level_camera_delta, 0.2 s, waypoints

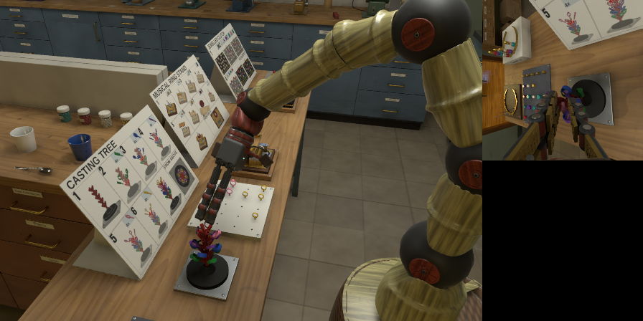R -75 589 671, -39 75 -54, 19 64 75, 17. Base. Camera 1594, 0 55 84, 100 0 0

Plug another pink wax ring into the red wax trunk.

R501495505500500500501 B500500500
